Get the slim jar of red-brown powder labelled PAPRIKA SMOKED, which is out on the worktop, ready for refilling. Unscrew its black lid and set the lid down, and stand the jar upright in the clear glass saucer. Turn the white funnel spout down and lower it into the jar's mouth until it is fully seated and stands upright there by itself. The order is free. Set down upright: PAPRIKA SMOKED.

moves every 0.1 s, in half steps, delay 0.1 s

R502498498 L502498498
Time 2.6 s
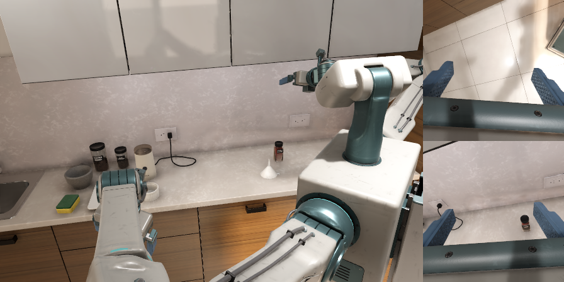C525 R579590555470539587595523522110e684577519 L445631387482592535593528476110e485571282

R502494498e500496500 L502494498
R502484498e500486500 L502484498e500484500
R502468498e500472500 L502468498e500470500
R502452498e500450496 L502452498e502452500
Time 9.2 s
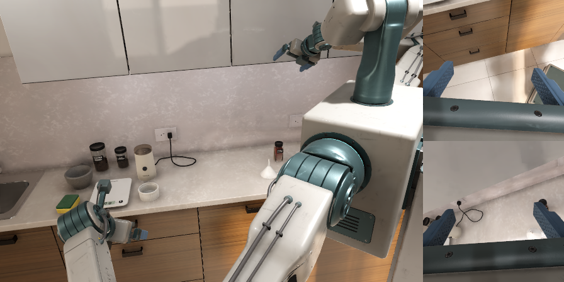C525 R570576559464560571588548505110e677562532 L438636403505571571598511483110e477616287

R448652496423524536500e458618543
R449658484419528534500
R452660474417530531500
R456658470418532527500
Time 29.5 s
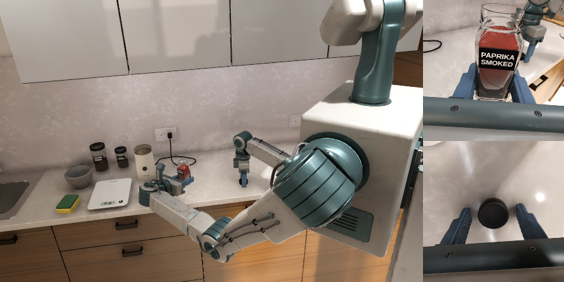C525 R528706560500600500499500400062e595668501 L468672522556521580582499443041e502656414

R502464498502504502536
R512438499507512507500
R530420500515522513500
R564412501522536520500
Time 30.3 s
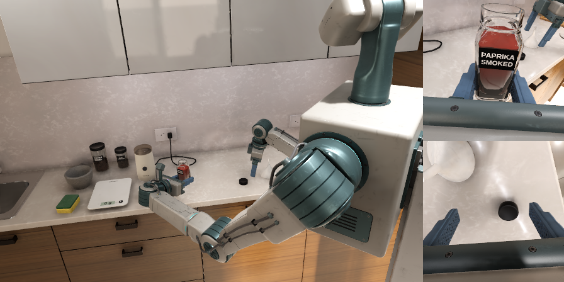C525 R547686562484596522464515408098e629665506 L468672522556521580582499443041e502656414

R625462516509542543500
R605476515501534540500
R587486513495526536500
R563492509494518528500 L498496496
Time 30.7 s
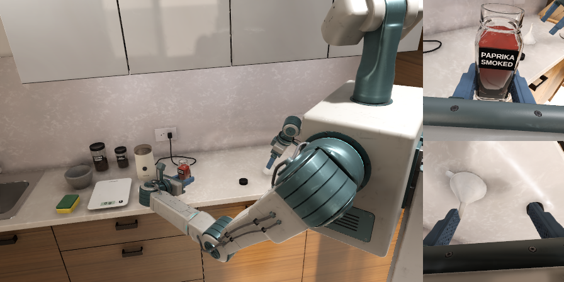C525 R567682565467589531441506419098e667639517 L468672522556521580582499443041e502655414

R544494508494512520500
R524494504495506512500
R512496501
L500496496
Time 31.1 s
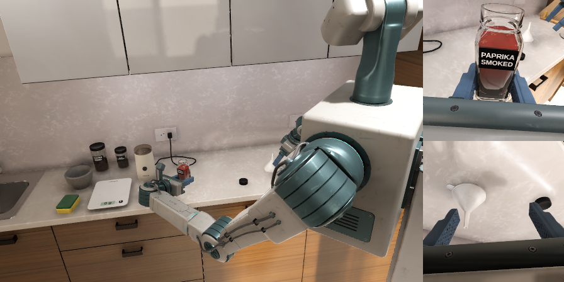C525 R571682566463588530438500422098e677620522 L468672522556521580582499443041e501655413

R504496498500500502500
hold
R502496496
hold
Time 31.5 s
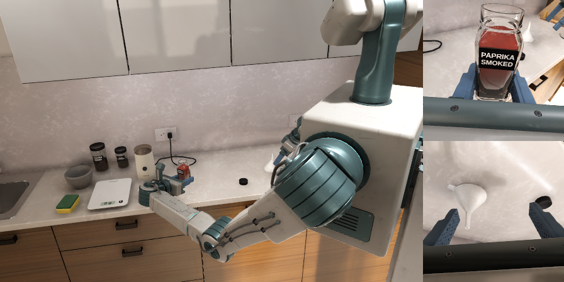C525 R571682566462588530438500422098e678618523 L468672522556521580582499443041e502656413

R502496498
R507496511500502500500
R514498527502506500500
R522502552502510502500
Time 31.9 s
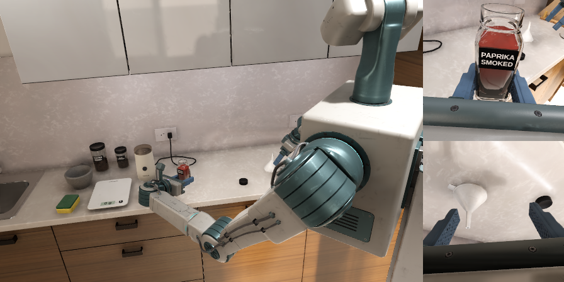C525 R572682568462587530437500422098e678617524 L468672522556521580582499443041e502656413

R522512574507512507500
R501538586516510519500
R477566586528506530500
R458586571533504537500
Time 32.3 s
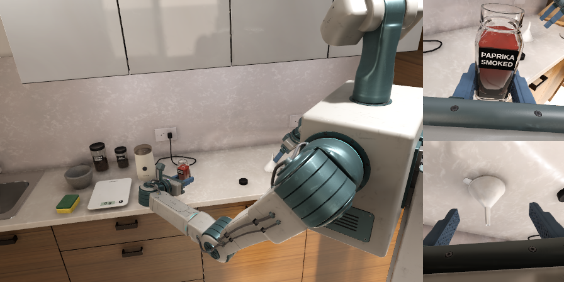C525 R573687581457582538433499426098e676624521 L468672522556521580582499443041e502656413

R453590554533502535500
R461580535526502526500
R470564522519502518500
R481544511511502511500
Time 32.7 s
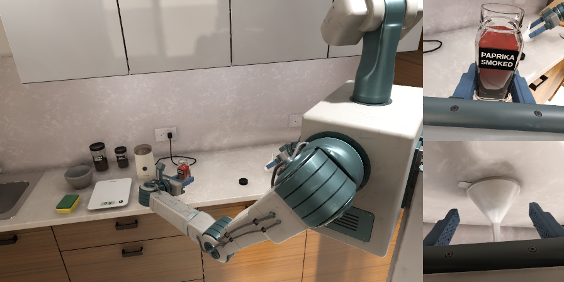C525 R566702589445566550432500426098e668646509 L468672522556521580582499443041e502656413

R490528503
R496514500504500502500 L502496498
R500504498502500500475
hold
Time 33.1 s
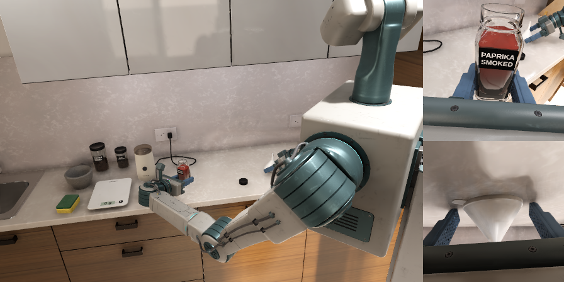C525 R565705590444565552432500427098e665650506 L468672522556521580582499443041e502656413

hold
hold
hold
hold
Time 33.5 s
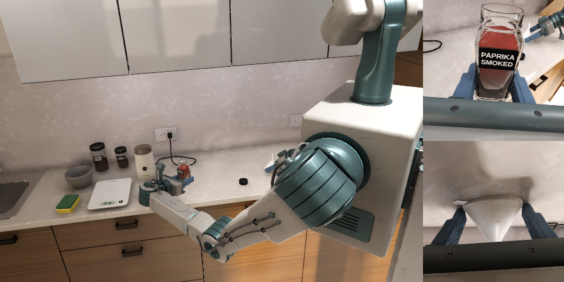C525 R565705590444565552432500427077e665650506 L468672522556521580582499443041e502656414

hold
hold
R496486494498502502500
R489472489492502503500
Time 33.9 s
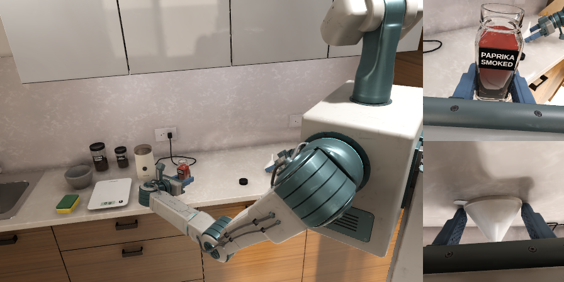C525 R565705590444565552432500427076e665650506 L468672522556521580582499443041e502656414

R476450480481506507500
R462432469469510510500
R442422453449516516500
R423418438430522522500
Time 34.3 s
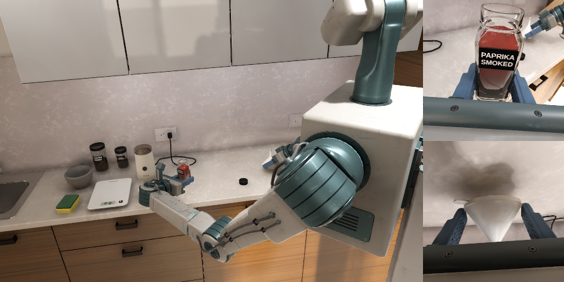C525 R560696586443569545429486431076e665647510 L468672522556521580582499443041e502656414

R406418426414528527500
R396420419405530528500
R393418415401532530500
R391416415401530530500
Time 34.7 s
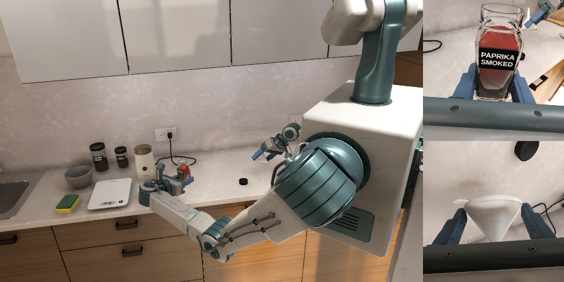C525 R544684575437576518425447461076e655649515 L468672522556521580582499443041e502656414

R391414415399530530500
R389412415397526530500
R387408413395520528500
R387406413396514526500
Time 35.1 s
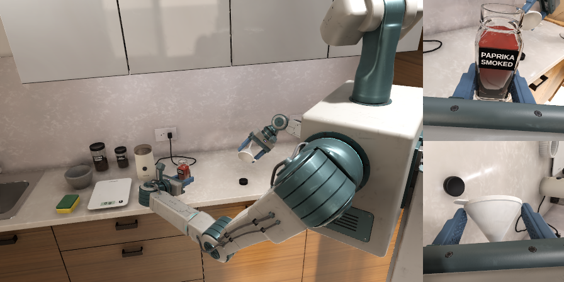C525 R526670561426566488433426511076e639655517 L468672522556521580582499443041e502656413

R385404410394506523500
R385402410394500523500
R387400411394490521500
R389400413396482522500
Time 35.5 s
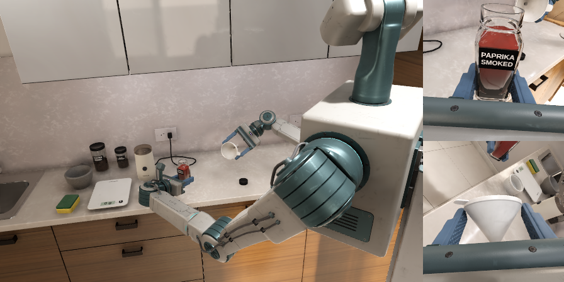C525 R507656547418539457442438554076e620660516 L468672522556521580582499443041e502656413

R393400413398472524500
R397400415400464524500
R398400417402458526500
R402400422404456526500
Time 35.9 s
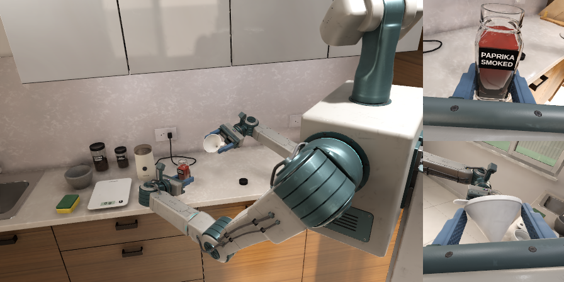C525 R490640534426496432437468571076e595662511 L468672522556521580582499443041e502656413

R400408424408456527500
R402420426412458525500
R405444432426464522500
R417466439440472517500
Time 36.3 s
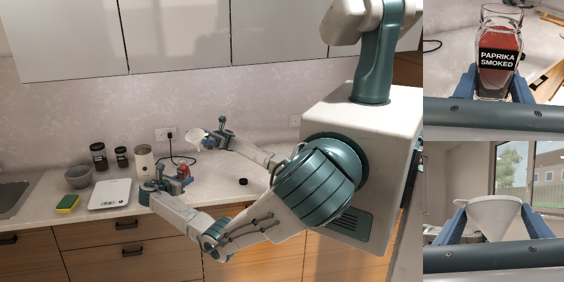C525 R474627523447451431423492564076e571659501 L468672522556521580582499443041e502656414

R434486452461482511500
R453496466475488506500
R476500480488494503500
R491500489
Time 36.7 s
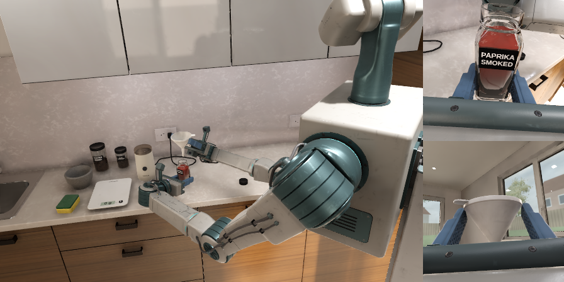C525 R464626516456436437418499557076e560655495 L468672522556521580582499443041e502656413

hold
hold
hold
R500504496
R500514498
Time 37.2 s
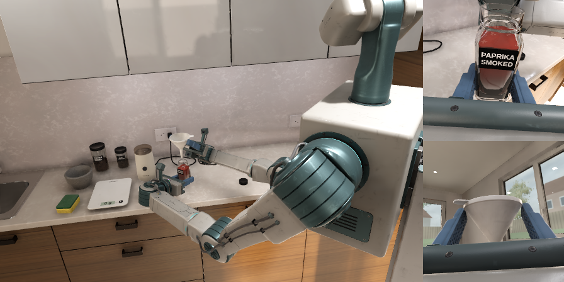C525 R464626516456435437418500557076e560655495 L468672522556521580582499443041e502656413

R502532498
R502546496
R502556496
R502558496
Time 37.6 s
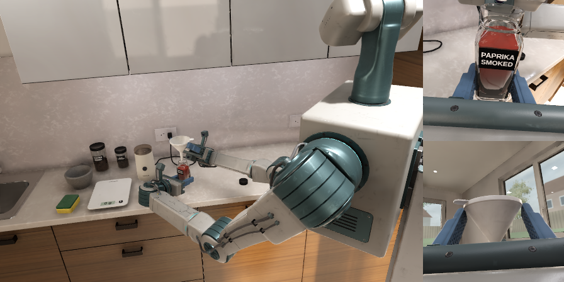C525 R464632516456435437418500557076e559654496 L468672522556521580582499443041e502656413

R502550496
R502538496
R502526496
R502516496
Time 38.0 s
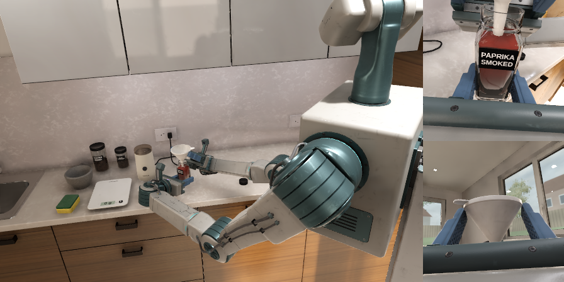C525 R464640516456435437418500557076e557653497 L468672522556521580582499443041e502656414

R502508496
R502502496500500498534
hold
hold
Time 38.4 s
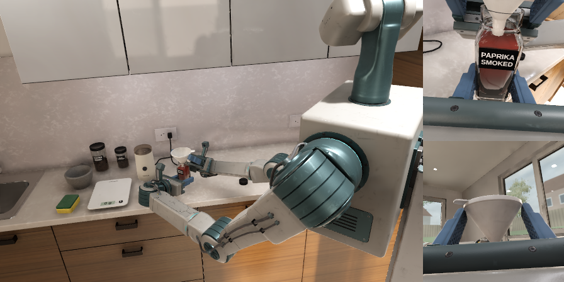C525 R464642516456436437418500557076e557652497 L468672522556521580582499443041e502656413

hold
hold
hold
hold
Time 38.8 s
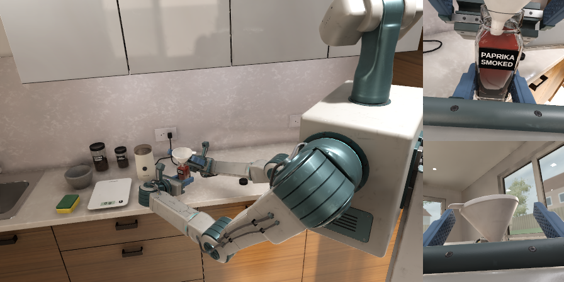C525 R464642516456436437418501557110e557652497 L468672522556521580582499443041e502656413

hold
hold
hold
R504496496
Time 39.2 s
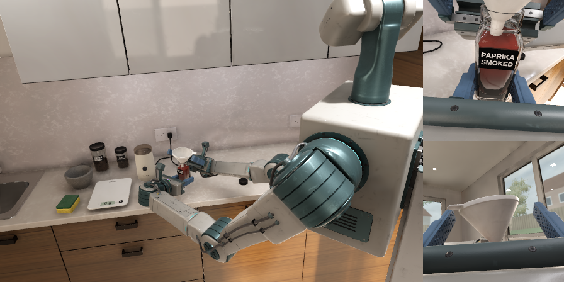C525 R464642516456436437418501557110e557652497 L468672522556521580582499443041e502656413

hold
hold
hold
R504496498503500508486
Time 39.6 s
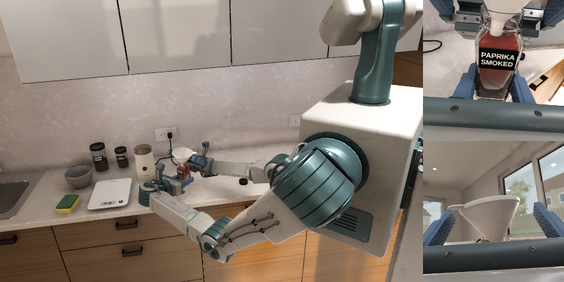C525 R464642516456436437418501557110e558653497 L468672522556521580582499443041e502656413

R506494498505500514500
R508494499507500519500
R508494497505500518500
R508494497
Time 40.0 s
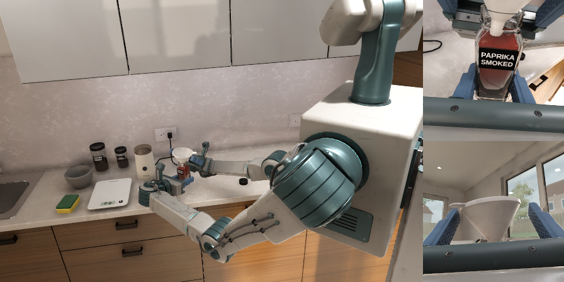C525 R464642516461434436418492557096e554648499 L468672522556521580582499443041e502656413

R506494496501500508500
L502496496
hold
hold
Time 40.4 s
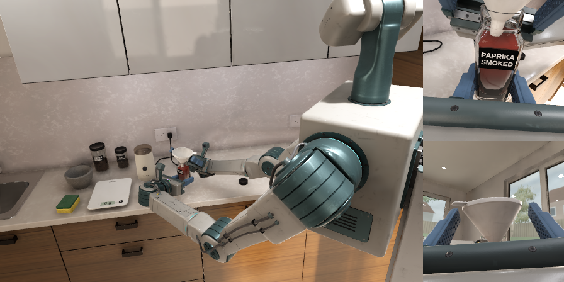C525 R465642517464433435419489557096e553647500 L468672522556521580582499443041e502656413

R502496496500498500477
hold
hold
hold
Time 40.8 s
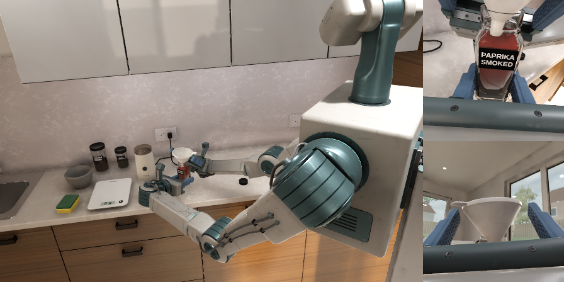C525 R465642517464433435418489556079e552646500 L468672522556521580582499443041e502656413

hold
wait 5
R504494494
hold
hold
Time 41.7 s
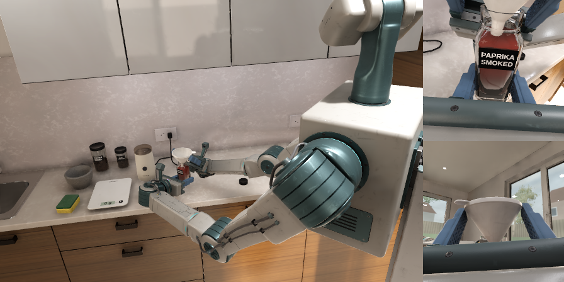C525 R465642516464433435418489556076e552646500 L468672522556521580582499443041e502656413

hold
hold
R502492496500502496500
R502490496499500492500
R502490498499500488500
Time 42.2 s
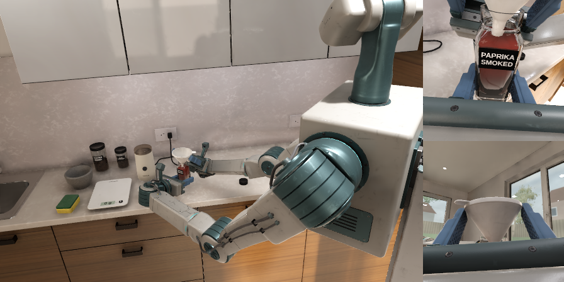C525 R465642516463433435418490557076e554648499 L468672522556521580582499443041e502656413

R500490498497500488500
hold
R502494496498500494500
hold
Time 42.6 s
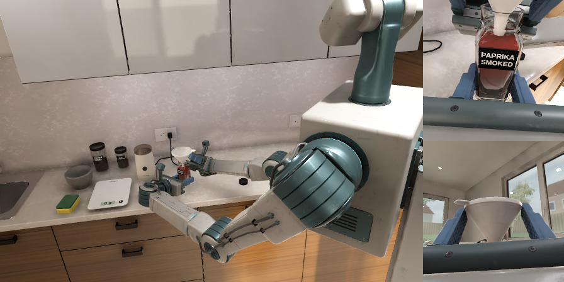C525 R464641516459435436418496557076e556651498 L468672522556521580582499443041e502656413

hold
hold
hold
R502500498
R500502498
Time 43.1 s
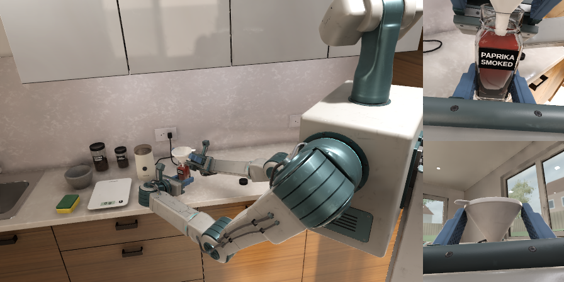C525 R465641516459435436418497557076e557651498 L468672522556521580582499443041e502656413

R500504498498500502500
R502504498
R502502496
R502502496
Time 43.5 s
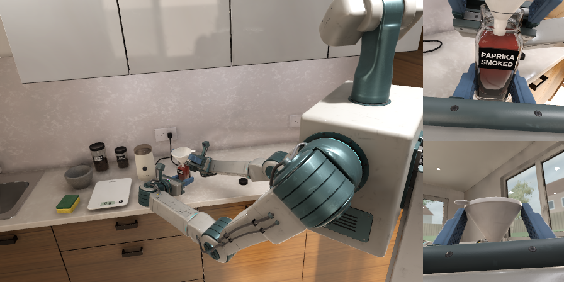C525 R464642517459434437418497557076e556650498 L468672522556521580582499443041e502656413

hold
R502498496502500500534
hold
hold
